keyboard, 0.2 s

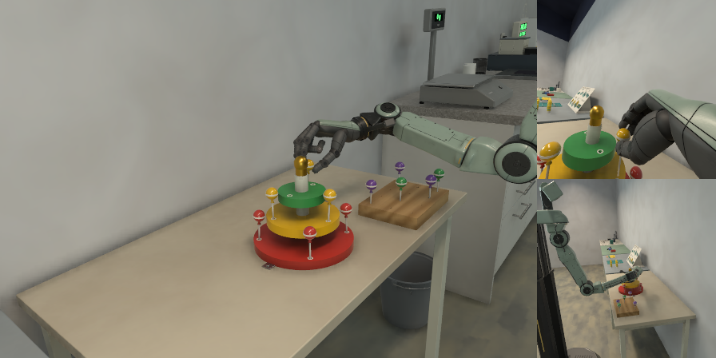R 86 359 1072, -54 67 -51, -81 -57 12, 21, tips 19 36 148, 31 76 151, 8 75 149, -13 51 68. Camera 547, -2 35 94, 100 6 0

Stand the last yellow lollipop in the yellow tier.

> a1 f7 w1 x16
